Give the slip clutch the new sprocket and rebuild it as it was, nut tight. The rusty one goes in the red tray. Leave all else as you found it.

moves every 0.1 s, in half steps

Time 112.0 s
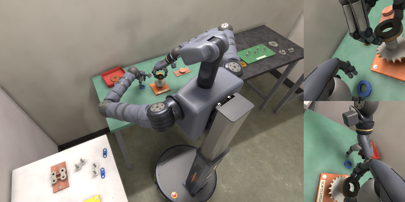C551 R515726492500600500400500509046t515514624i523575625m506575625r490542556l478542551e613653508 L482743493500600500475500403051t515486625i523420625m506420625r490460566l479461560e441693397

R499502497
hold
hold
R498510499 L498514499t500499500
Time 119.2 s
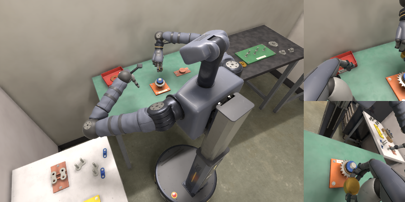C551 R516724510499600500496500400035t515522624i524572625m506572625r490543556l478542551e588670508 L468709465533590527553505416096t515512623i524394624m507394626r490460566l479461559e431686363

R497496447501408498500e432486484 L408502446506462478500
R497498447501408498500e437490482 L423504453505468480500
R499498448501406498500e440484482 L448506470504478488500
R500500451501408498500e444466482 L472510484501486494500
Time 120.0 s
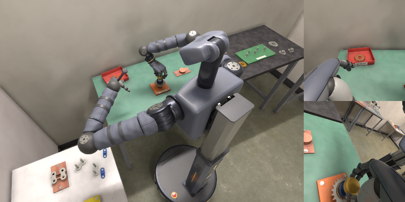C551 R515726491500600500592500461035t515522624i524572625m506572625r490543556l478542551e566659501 L453711456537585538571500430096t515512623i524394624m506394626r490460566l479461559e432681343

R501508489500486500500
R501502498
hold
hold
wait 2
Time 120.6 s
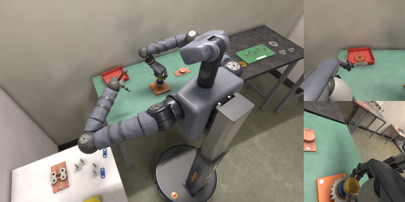C551 R515726491500600500593500464035t515522624i524572625m506572625r490543556l478542551e565659501 L453711456537585538571500430096t515512623i524394624m506394626r490460566l479461559e432681343

hold
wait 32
R500506500
R498512499
R499516497
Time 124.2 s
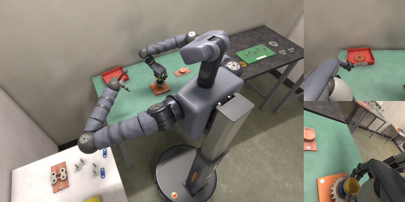C551 R515728491500600500593500464035t515522624i524572625m506572625r490543556l478542551e564660500 L453711456537585538571500430096t515512623i524394624m506394626r490460566l479461559e432681343

R501514498
R500508500
R500502500500508500500
R500502500500546500500
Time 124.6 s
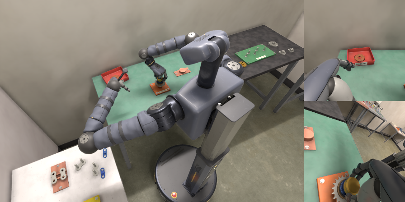C551 R515730491500600500591500458035t515522624i524572625m506572625r490543556l478542551e564661500 L453711456537585538571500430096t515512623i524394624m506394626r490460566l479461559e432681343

R500502500500586500500e538512519 Le500502500
R500502500500608500500
R500500500499612502500e573508529
R500500500499612502500
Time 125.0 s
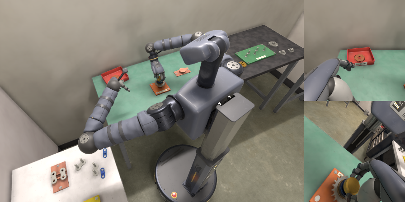C551 R515730491500600500535500406035t515522624i524572625m506572625r490543556l478542551e575664505 L453711456537585538571500430096t515512623i524394624m506394626r490460566l479461559e432681343

R500502500500612500500e594498526
R500502500500612500500
R500500500500612500500e601482512
R499500502501612503500
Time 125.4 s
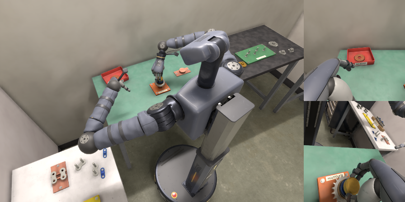C551 R515730491501600500454501411035t515522624i524572625m506572625r490543556l478542551e596662510 L453711456537585538571500430096t515512623i524394624m506394626r490460566l479461559e432682343

R499500502501608503500e580464500
R499500502499594502500
R499502502500580500500e530444493
R499502502500572500500e500416487
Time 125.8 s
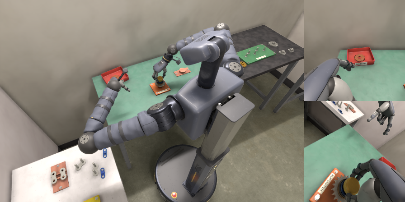C551 R515730491501600500409501459035t515522624i524572625m506572625r490543556l478542551e608653509 L453711456537585538571500430096t515512623i524394624m506394626r490460566l479461559e432682343

R499500502500558500500
R499500502500544500500
R501500503500536500500 L501500503
R502500501500534500500e479464488
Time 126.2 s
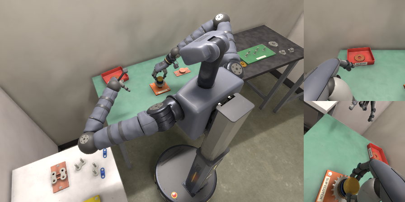C551 R515730491500600500401500487035t515522624i524572625m506572625r490543556l478542551e603635505 L453711456537585538571500430096t515512623i524394624m506394626r490460566l479461559e432682343

R500502500498534499500i498489498m501490497
R500500500500534500500e524544514
R500500500500540500500 L502500501
R500502500500560500500
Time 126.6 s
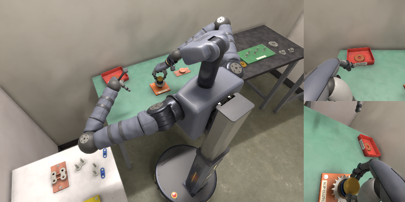C551 R515730491500600500402500519035t514522624i524572625m507572625r490543556l478542551e606641507 L454711456537585538571500430096t515512623i524394624m506394626r490460566l479461559e432682343

R499500502500578500500 L499500497
R499500502500592500500
R500500500500604500500e425524503
R499500502500610500500
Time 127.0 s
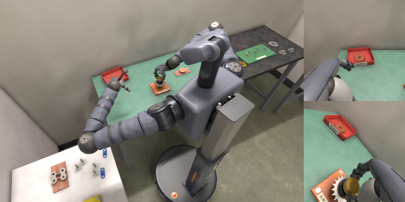C551 R515730491500600499430500572035t515522624i524572625m507572625r490543556l478542551e599650509 L454711456537585538571500430096t515512623i524394624m506394626r490460566l479461559e432681343

R499500502501612498500e394514490
R500500500501614498500
R500500500501614498500i498491498m499491498e407528481
R500502500499612497500t501509498i499496499m500496499e419526478
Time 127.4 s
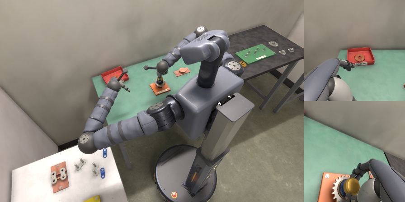C551 R515730491499600500516500599035t514521624i523571625m507572625r490543556l478542551e578655506 L453711456537585538571500430096t515512623i524394624m506394626r490460566l479461559e432681343

R500502500499610497500t501500500i501500500m501500500e428516474
R500500500501556498500t501498500i500502500m501501500
R500500500500468500500t501497500i500503500m500503500
R502500501499410502500t501497500i499503500m500503500e550470516
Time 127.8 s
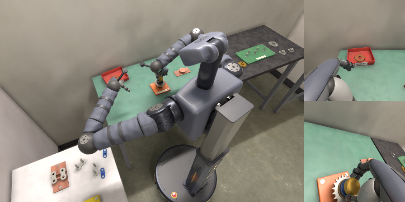C551 R515730491500600500530500595041t514519624i524574625m507574625r490543556l478542551e571656503 L453711456537585538571500430096t515512623i524394624m506394626r490460566l479461559e432682343

R503500499500392500500i500502500
R503500499500390500500t500499500m500501500r500500501l500500501e582470520
R500500500498390499500i500501500m499500500r500500503l500498504
R500500500498390499500m499500500r500499503l500499503e602482515
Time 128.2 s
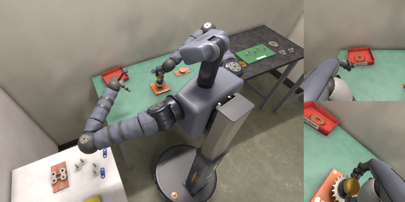C551 R515730491501600500451501587044t515517624i524576625m507576625r490542558l478541553e588650507 L453711456537585538571500430096t515512623i524394624m506394626r490460566l479461559e432681343

R502500501499392502500r500498507l501499504
R502500501499396502500r500499504e587482500
R502500501499400502500r500500504l501498504
R500498500499412502500r500500502e532458489
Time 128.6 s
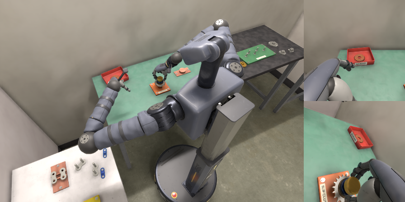C551 R515731490501600500404501529044t515517624i523576625m507576625r490541563l479539557e605646508 L454711456537585538571500430096t515512623i524394624m506394626r490460566l479461559e432682343

R497498501499438502500r500500502l500499503
R497498501497458501500r500500502
R500500500498466499500r500500502
R501498503500466500500r500499501e480468490
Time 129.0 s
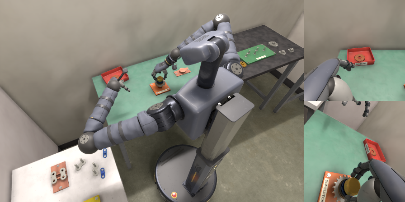C551 R515730490501600500400501496044t515517624i523576625m507576625r490541566l478539559e603636505 L453711456537585538571500430096t515512623i524394624m506394626r490460566l479461559e432682343

R499500502502466501500
R499500502502466501500e522544513
R500502500500456500500e539592524
R502500501498446499500e538610523
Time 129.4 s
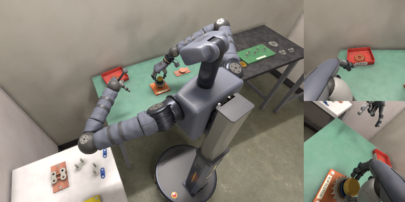C551 R515730490501600500406501467044t515517624i523576625m507576625r490540566l478539559e607644507 L453711456537585538571500430096t515512623i524394624m506394626r490460566l479461559e432682343

R502500501500440500500e517602515
R502500501499432502500
R500500500500416500500
R498500499500402500500
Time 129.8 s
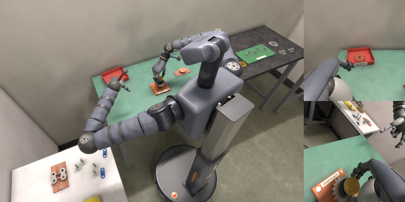C551 R515730491500600500437501422044t515517624i523576625m507576625r490540566l478539559e606662510 L453711456537585538571500430096t515512623i524394624m506394626r490460566l479461559e432682343

R498502499500394500500
R500500500500392500500e403516492
R501500498500390500500
R501500498502390501500e398496481
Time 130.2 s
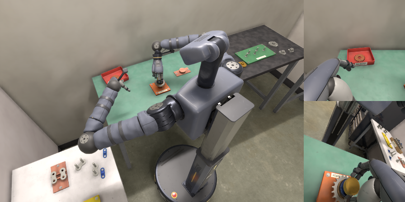C551 R515730490499600499512499401044t515517624i523576625m507576625r490540566l478539559e587667508 L453711456537585538571500430096t515512623i524394624m506394626r490460566l479461559e432682343

R500502500503390499500e403482475
R501500503503390499500
R501500503503390499500e428484474
R502500501503400499500t500505500i500495500m500495500
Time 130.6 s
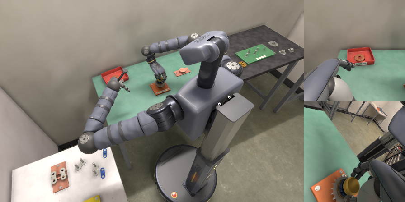C551 R515730490499600498574500433044t515517624i523576625m507576625r490540566l478539559e569665503 L453711456537585538571500430096t515512623i524394624m506394626r490460566l479461559e432682343

R502498501504428500500
R502500501503472499500i500495500m500495500
R501500503503536499500t500501500i500499500m500499500e513502506
R501502503503588499500t500509498i500496499m500497498r500500498l501500499
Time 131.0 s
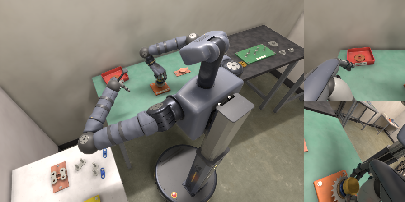C551 R515730490500600500581500441038t514519624i524573626m507572626r490540566l478539559e566664502 L453711456537585538571500430096t515512623i524394624m506394626r490460566l479461559e432682343

R501502503500610500500t502517496i499492498m499493497r500500497l501500497e559508525
R501500503500612500500t503520496i499491498m499491497
R502500501500612500500t503520496i499490498m499490498r500500497e587502527
R502500501499614502500i499489498r500500497l501501498
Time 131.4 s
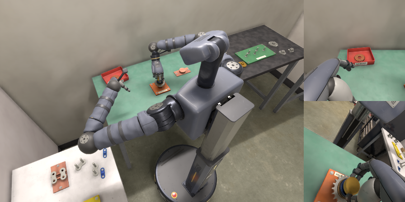C551 R515731491500600501512501401035t514522624i524572625m506571625r490540562l479539556e581665507 L453711456537585538571500430096t515512623i524394624m506394626r490460566l479461559e432682343

R503500499499614502500l501501498e604492520
R503500499500614500500m500491497r500500497l500501498
R503500499500614500500
R503500499499608502500t504519495r500501497l500500498e580468500
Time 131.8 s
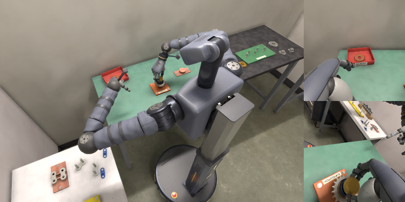C551 R515731491501600500434501425035t514522624i524572625m506571625r491540559l479540554e602663510 L453711456537585538571500430096t515512623i524394624m506394626r490460566l479461559e432682343

R501500498499588502500e554444495
R501500498501572503500l500501498
R501500498502566501500
R501500498500560500500r499501499
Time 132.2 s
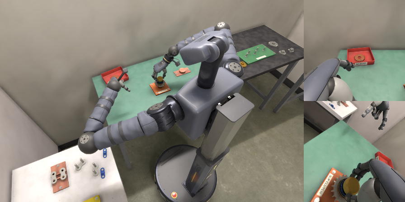C551 R515731491501600501405501470035t515521624i524572625m506571625r491541557l479541552e609651508 L453711456537585538571500430096t515512623i524394624m506394626r490460566l479461559e432682343

R501500498500552500500
R502500496500546500500e496476496
R502500496498546499500r500501499l500501499e513520504
R501500498499548502500
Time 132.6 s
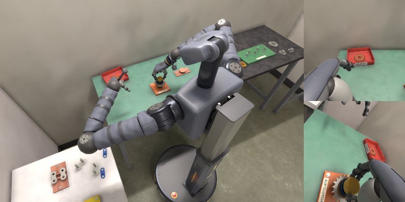C551 R515731491501600500400501504035t514521624i524572625m506571625r490542556l478542551e609646508 L453711456537585538571500430096t515512623i524394624m506394626r490460566l479461559e432682343

R502500496500560500500
R500500496500576500500
R499500497500586500500
R499500497500598500500e435526506
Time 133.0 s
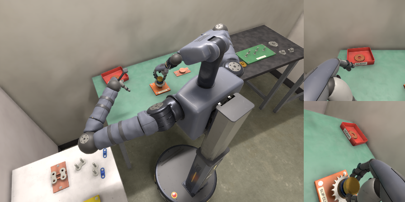C551 R515731491500600499418500557035t514522624i524572625m506571625r490542556l478542551e607654509 L454711456537585538571500430096t515512623i524394624m506394626r490460566l479461559e432682343

R499500497501608498500
R498500499501612498500e394520493
R498500499501614498500
R498500499501614498500e402528483
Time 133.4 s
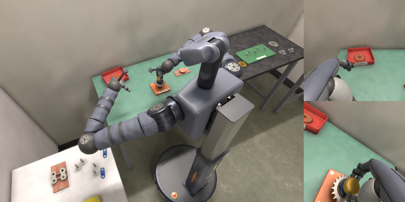C551 R515731491499600499487501599035t514521624i524571625m506571625r490542556l478542551e587659508 L453711456537585538571500430096t515512623i524394624m506394626r490460566l479461559e432683343

R498500499501612498500t503513498i499493499m500495499e403506475
R498500499501612498500t501503500i500499500m500499500e409472468
R498500499501600498500t500499500i500501500m500501500e423456466
R498500499499558497500t501498500i500503500m500502500e456464476
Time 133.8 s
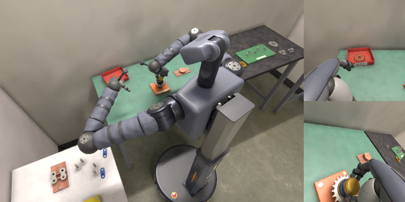C551 R515731491499600501557500582038t513519624i524573626m506572625r490542556l478542551e568655502 L453711456537585538571500430096t515512623i524394624m506394626r490460566l479461559e432681343

Rt501497500i500503500m500503500
R501500498498504499500
Rt500499500
R501500498t501500500i500501500m500501500r500499502l500499501
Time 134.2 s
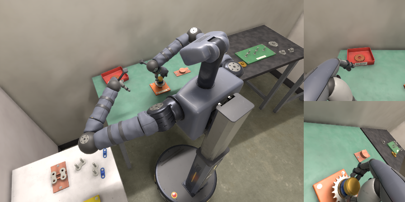C551 R515731491500600500560500580043t514517624i524575626m506575625r490542556l478542551e566653501 L453711456537585538571500430096t515512623i524394624m506394626r490460566l479461559e432682343

Rm500501500r500497503l501498505
Rr500499506l500498503
R502500501500496500500r500499504l501498506
R502500501500462500500r500500503
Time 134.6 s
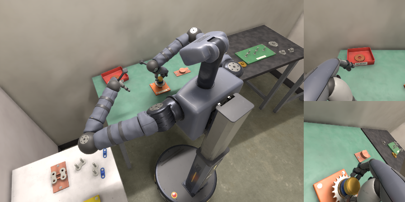C551 R515731491500600500557500582043t515517624i524576626m506575625r490540562l478539556e567653501 L453711456537585538571500430096t515512623i524394624m506394626r490460566l479461559e432682343

R502500501500420500500m501501500r500500502l501499504
R502500501500398500500r500500502e556468518
R502498501500392500500r500500502
R501498498500392500500r500500502l500500501e582472520
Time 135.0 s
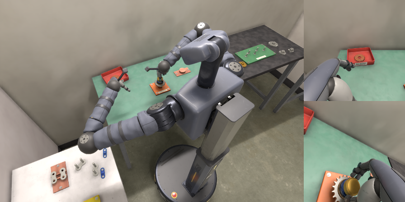C551 R515731491500600500485500599044t515517624i524576626m507576625r490540564l479539559e578648504 L453711456537585538571500430096t515512623i524394624m506394626r490460566l479461559e432681343

R501500498500392500500r500500502
R500500500499392502500e598482513
R502500501499392502500
R502500501500392500500e580476500
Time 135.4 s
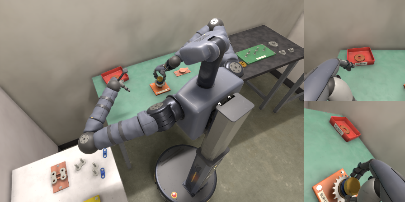C551 R515731490501600500418501557044t515517624i524576626m507576625r490540566l479539560e597644507 L453711456537585538571500430096t515512623i524394624m506394626r490460566l479461559e432681343

R502500501498394499500
R499498502499420502500e514450485
R496496503498454504500
R497498501499474502500
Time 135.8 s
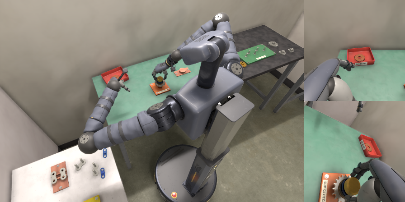C551 R515731490500600500400500510044t515517624i524576626m507576625r490540566l479539560e602635505 L453711456537585538571500430096t515512623i524394624m506394626r490460566l479461559e432682343

R500500500500478500500
R501500503500478500500e469462482
R501500503498480499500e478474487
R499500502500480500500e495496497
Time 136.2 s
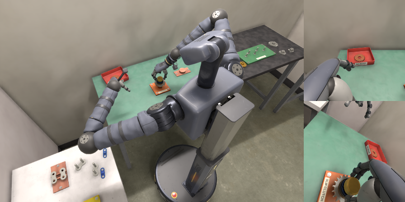C551 R515731491500600500400500494044t515517624i524576626m507576625r490540566l479539560e597628502 L453711456537585538571500430096t515512623i524394624m506394626r490460566l479461559e432682343

R499500502500478500500
R500500500500476500500e529540519
R501500498500472500500
R501500498500458500500e555610534
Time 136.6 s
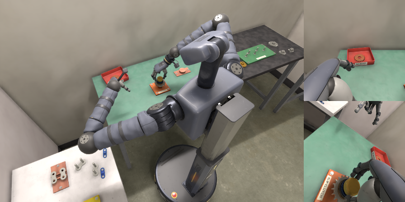C551 R515731490500600500403500474044t515517624i524576626m507576625r490540566l479539560e602637505 L453711456537585538571500430096t515512623i524394624m506394626r490460566l479461559e432682343

R502500501500446500500e550626529
R503500504500440500500e521606517
R502500501500426500500e493592510
R500500500500406500500
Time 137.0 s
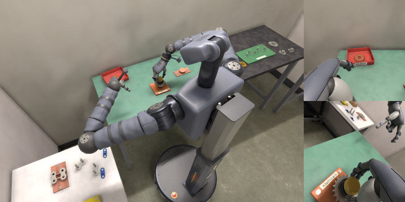C551 R516731491501600500428501431044t515517624i524576626m507576625r490540566l479539560e607660510 L453711456537585538571500430096t515512623i524394624m506394626r490460566l479461559e432681343

R498500499500394500500
R498500499500390500500e406520496
R498498499500390500500
R498498499502390501500e403502484
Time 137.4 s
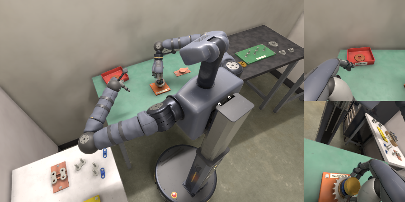C551 R515731491500600500501500400044t515517624i524576626m507576625r490540566l479539560e590667509 L453711456537585538571500430096t515512623i524394624m506394626r490460566l479461559e432682343

R501498498502390501500e401486478
R502500501503390499500
R500500500503390499500e422484473
R500500500503392499500i500499500m500499500
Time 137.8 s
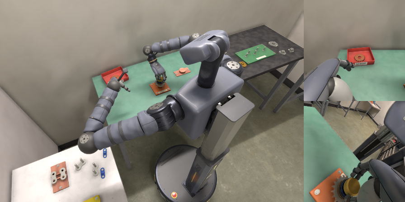C551 R515731490499600499573500432044t515517624i524576626m507576625r490540566l479539560e572665504 L453711456537585538571500430096t515512623i524394624m506394626r490460566l479461559e432681343

R499498502503410499500t500505500i500495500m500495500e454482480
R499498502503440499500t500500501
R501500503503498499500t500499500i500495500m500495500
R502500501503562499500t500504499i499498499m500499499e523506511
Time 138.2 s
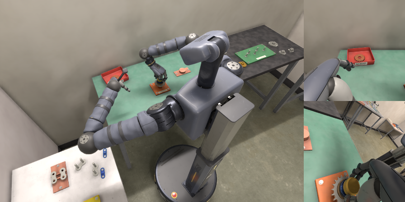C551 R515731490500600500587500450039t515517625i524571626m507572625r490540566l479539560e566664501 L453711456537585538571500430096t515512623i524394624m506394626r490460566l479461559e432681343

R501500503502600501500t501513498i499495499m499496499r500501498l500501498
R499500502500610500500t502520496i499492498m499493497r500500497l501500497e565508526
R502500501500612500500t502519496i499490498m499491497
R503500499500612500500t502519496i499488498m500489497r500500497l501501497e590502526
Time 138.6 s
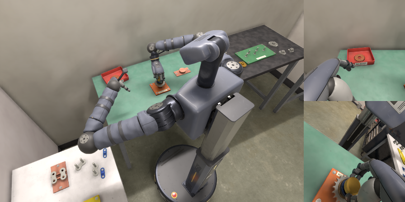C551 R515731491500600501533500406036t515521624i524572625m506572625r490540563l479539557e578665506 L453711456537585538571500430096t515512623i524394624m506394626r490460566l479461559e432681343

R501498498499612502500r500500497l501500497
R500498500499612502500e601490516
R502500501500612500500r500500497l500500498
R502500501502612501500e590468502
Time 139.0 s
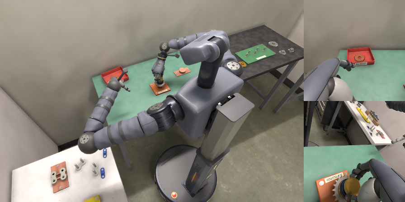C551 R515731491501600500453501412035t514521624i525571626m506572625r491540560l479539554e599664510 L453711456537585538571500430096t515512623i524394624m506394626r490460566l479461559e432682343

R502500501501600503500r500501497l500501498
R501500503501580503500e543446494
R501500503502568501500
R501500503502564501500i498489497r499501499l500501499e501424489 L499500502
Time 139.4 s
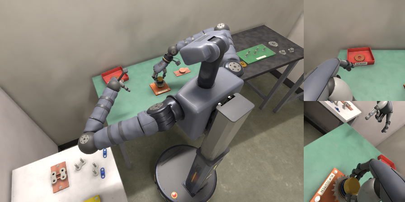C551 R515731491501600500407501463035t515521624i525571626m507572625r491541557l479540552e609653509 L453711456537585538571500430096t515512623i524394624m506394626r490460566l479461559e432682343

R504500502502556501500
R504500502500548500500e491456491
R503500499500546500500r500501499l500501499e507500499 L502500501
R504500500500546500500e515534505
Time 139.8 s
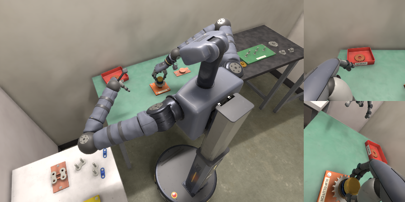C551 R515731490500600500400500499035t514521624i524571625m506572625r490542556l478542551e608644507 L453711456537585538571500430096t515512623i524394624m506394626r490460566l479461559e432682343

R502500501500552500500
R502500501501566498500
R502500501501580498500
R502500501500592500500e453528506
